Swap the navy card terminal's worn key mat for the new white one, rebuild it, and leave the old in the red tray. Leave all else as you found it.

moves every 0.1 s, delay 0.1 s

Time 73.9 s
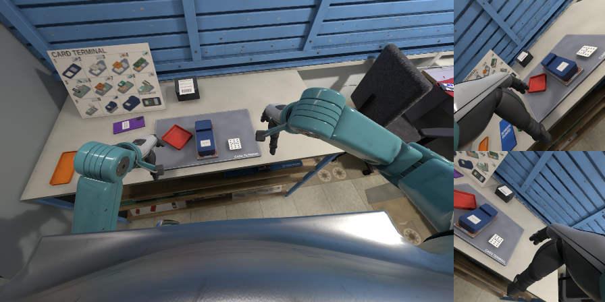C560 R532604321500600500493500600096t515488623i521606624m504606625e600584282 L446623309500600500507500400096t515512623i521394624m504394625e425613227 E496560

hold
B505501503
B518503512
B532506521
B540507526
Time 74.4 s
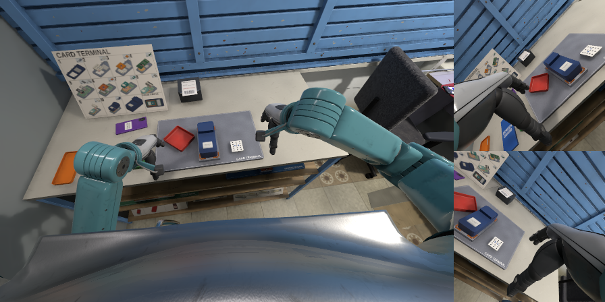C559 R532604321500600501493499600096t515488623i521606624m504606625e601585281 L445623309500600500507500400096t515512623i521394624m504394625e425613227 E496560

B538506524
B526504517
hold
hold
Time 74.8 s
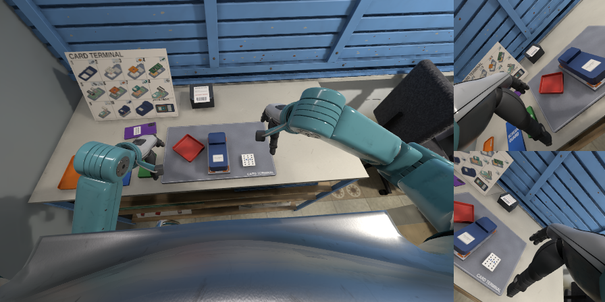C560 R532605320500600499493501600096t515488623i521606624m504606625e601584280 L446623308500600500507500400096t515512623i521394624m504394625e425613226 E496560

hold
hold
hold
hold
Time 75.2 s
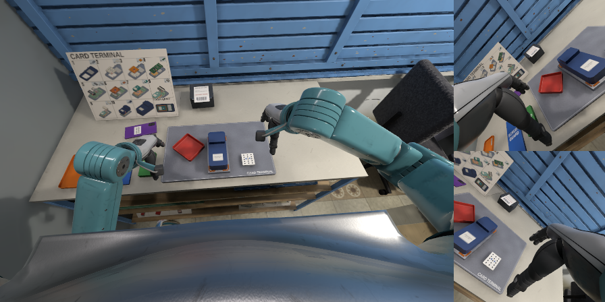C560 R532604321500600500493500600096t515488623i521606624m504606625e600584282 L446623309500600500507500400096t515512623i521394624m504394625e425613227 E496560

hold
R500501500 L500501500
R500507501e495516496 L500507501e502507500
R500516500e490532493 L500516500e503516500
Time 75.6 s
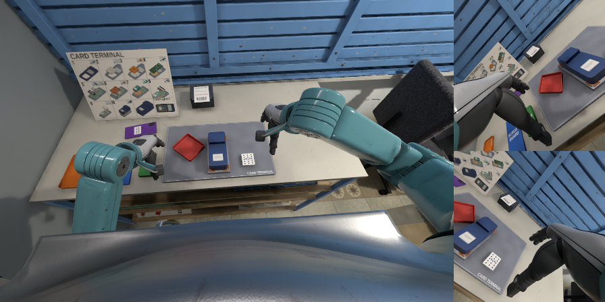C560 R532604321500600500493500600096t515488623i521606624m504606625e600584282 L446623309500600500507500400096t515512623i521394624m504394625e425613227 E496560

R500523499e488540492 L500523499e503522499
R500526500e489540491 L500526500e503523497
R500526501e489539491 L500526500e504522497
R500524500e488537492 L500524500e503522498
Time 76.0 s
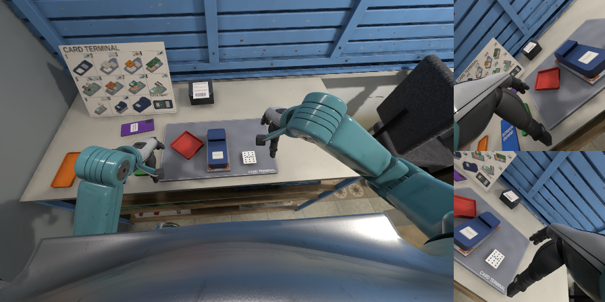C560 R532606319500600500493500600096t515488623i521606624m504606625e596591277 L446625307500600500507500400096t515512623i521394624m504394625e426612224 E496560

R500518500e487535496 L500517500e503522502
R500509500e485528499 L500509500e503518505
R500502500e489515499 L500502500e502508504
hold
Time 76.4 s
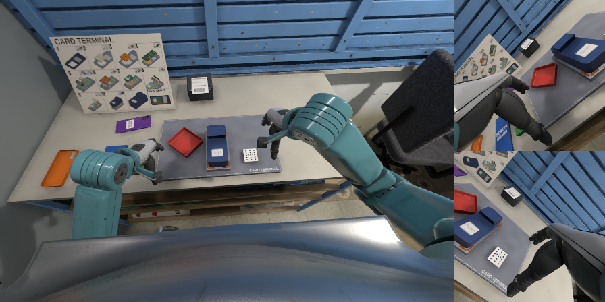C560 R533604317500600500493500600096t515488623i521606624m504606625e591597272 L446623305500600500507500400096t515512623i521394624m504394625e428613222 E496560

hold
hold
hold
R500500500 E502498
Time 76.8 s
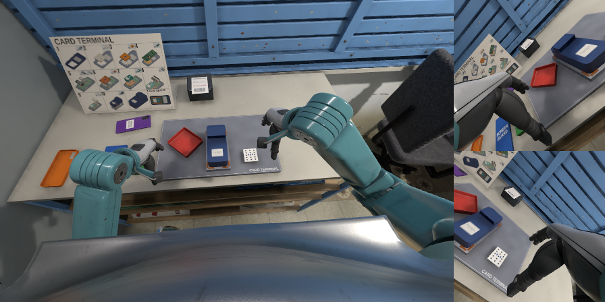C560 R533604317500600500493500600096t515488623i521606624m504606625e590598272 L446623305500600500507500400096t515512623i521394624m504394625e428614223 E496560

L500500500 E509488
E517477
E517477
hold
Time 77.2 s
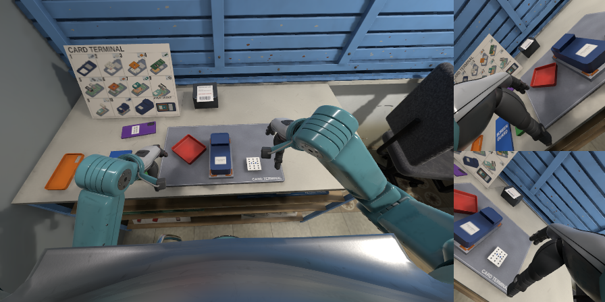C556 R536605314500600500497500600096t515488623i521606624m504606625e592600268 L449624306500600500503500400096t515512623i521394624m504394625e428615225 E498556

hold
hold
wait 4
Lm500502500
Li498500500m500519499
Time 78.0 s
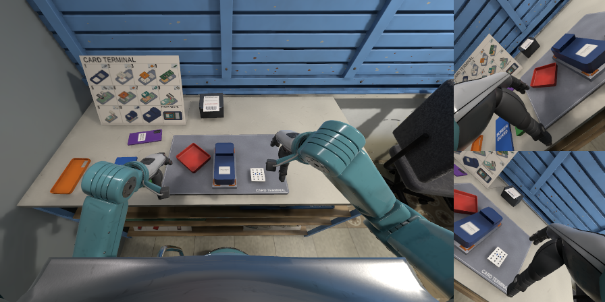C554 R538606313500600500500500600096t515488623i521606624m504606625e593600265 L451625307500600500500500400096t515512623i521394624m504394625e427615227 E500554

Li496500500m500544485
Li495500500m501555462
Lm502541456
Li498500500
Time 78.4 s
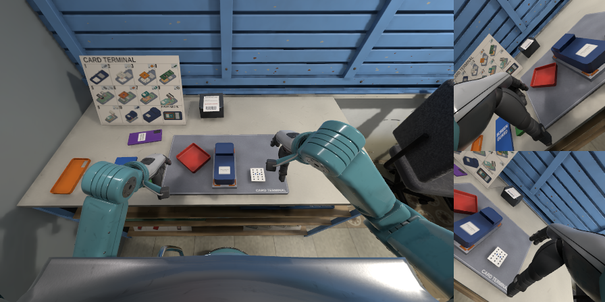C554 R538606313500600500500500600096t515488623i521606624m504606625e593600265 L451625307500600500500500400077t515512623i517395624m505447600e427615227 E500554

Lm501504487
Lm500502493
Li499501500m500500495
R497499501500496500500t500505501i500495501m500495500 L504500500501504502500t500495501i499504501
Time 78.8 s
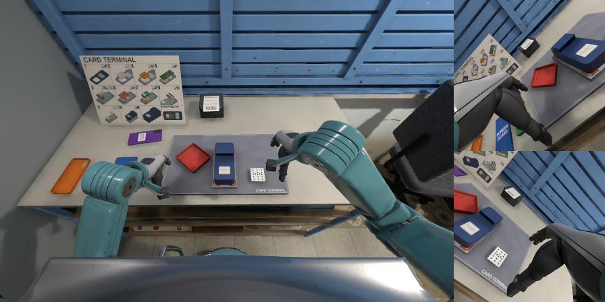C554 R538606313500600500500500600096t515488623i521606624m504606625e593600265 L451625307500600500500500400072t515512623i516395624m506457577e427615227 E500554

R492496501500491500500 L511500500503510504500
R488497502500486500500i500495501m500495500 L515499500504514505500t500495501i500505501
R486501502500483500500t500503501i500499500m500499500 L517499500504516506500t500496501i500505501
R485505503500481500500t500509502i500494501m500498500 L517499500504517506500t500491502i501510502m500500498
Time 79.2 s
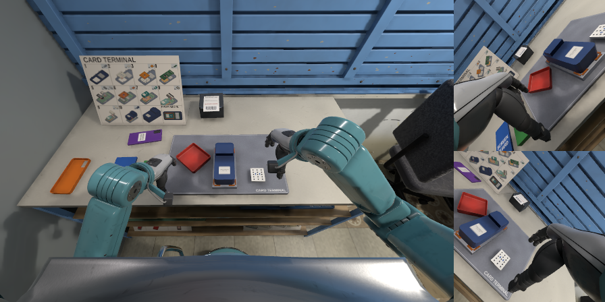C554 R535605314500600500485500599093t515493624i521600625m504601625e593599266 L456624307494600505485504401064t515507624i515400625m506456574e426615227 E500554

R485506503500481501500t500502500i500498500m500497500 L517499501504517506500t500498500i500501500m500501500
R485506503500481501500t500505501i500497501 L517499501504517506500
R485507502500481501500t500512501i500493501m500495500 L517499500504517506500i500496499m500500501
R484507502500481501500t500498499i500501499m500499500 L517499499504517506500
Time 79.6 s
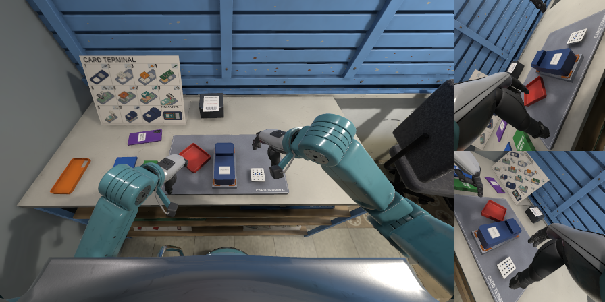C554 R528608315500600500458500591084t515498625i521597626m504598625e594598267 L463624308487598513460507409059t515503625i515403626m506457574e422614230 E500554

R484507502501481501500i500503499m500501500 L517499500505517506500
R485507503501481500500m500502500 L517500500504517506500
R485507503500482500500 L517500500504516506500
R484507503500482501500 L517500500504516506500
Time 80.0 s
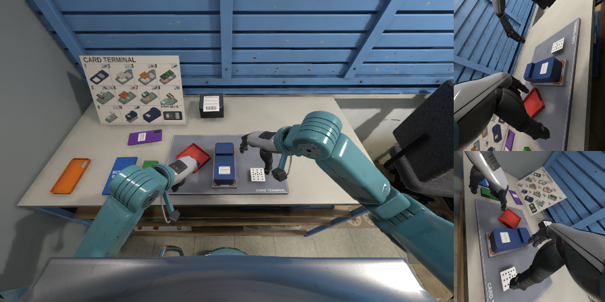C554 R522611316500600501434500575087t515496624i521598626m504598625e595597268 L470624308482596523438507422060t515504624i515402625m506456574e419613234 E500554

R484507502500481501500 L517499500505517506500
R485507503500481501500 L516499499505517506500
R485507503500481501500 L516501499505517506500
R484507502500481500500 L517502499505516505500
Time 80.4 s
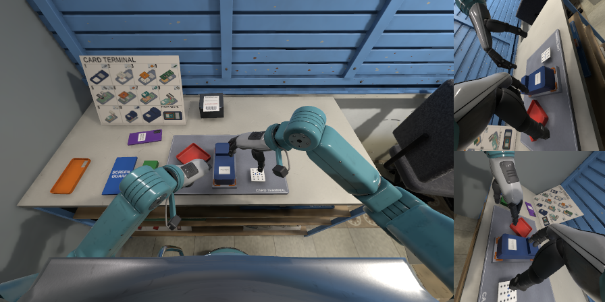C554 R515614317499600500416499555087t515496624i521598625m504598625e593596271 L477623308480592534420506440060t515504624i515402625m506456574e417612238 E500554

R485507502500481500500 L518503499506516505500
R485507503500481501500 L518503498507516505500
R485507503500482501500 L517505497507516504500
R484509502501482500500 L517506497508516503500
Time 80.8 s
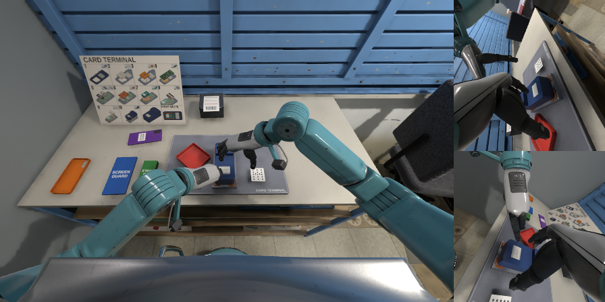C554 R509617318499600500404499529087t515496624i521598625m504598625e589594276 L484624308483586547408503460060t515504624i515402625m506456574e416611242 E500554

R484511502501481500500 L518507497509516503500
R487514502500484500500 L518508497509516503500
R491515502500488500500 L518509496509516502500
R494513501500493500500 L517509496509514502500
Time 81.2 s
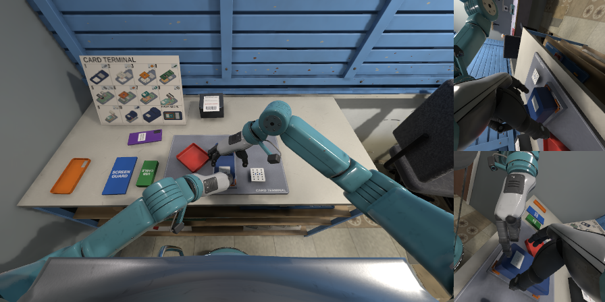C554 R503622319499600500400499505087t515496624i521598625m504598625e583593280 L492627308492579561401502483060t515504624i515402625m506456574e413610244 E500554

R497507501500497500500 L515508497508513502500
L510505498505509501500
R500501500 L505503499502505500500
L502501499501502500500
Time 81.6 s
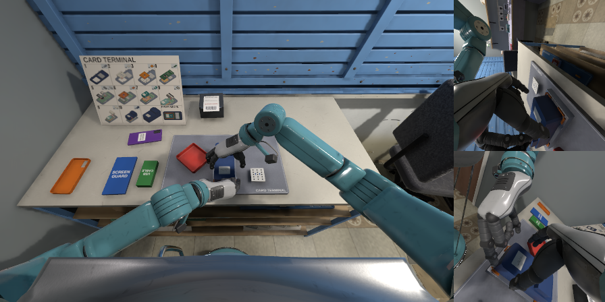C554 R501625319499600500400499500087t515496624i521598625m504598625e581593281 L498630307500572569400501499060t515504624i515402625m506456574e411609245 E500554

hold
L500500500
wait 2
R498507499 L500508502505500500500
R496516497 L501517505510500500500
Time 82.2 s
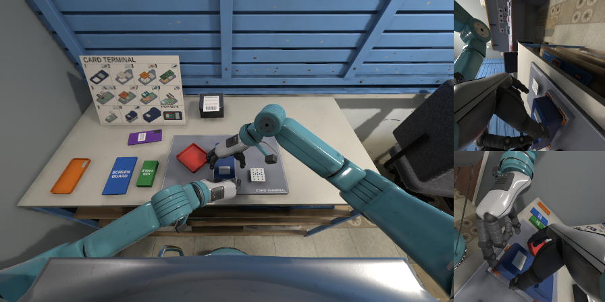C554 R501625319499600500400499500087t515496624i521598625m504598625e581593281 L498630307501572570400501500060t515504624i515402625m506456574e411609245 E500554

R495520496 L502524506514500500500
R496520497 L502525506515500500500
R497516499 L501520506512500500500
R499512499 L501514507507500500500
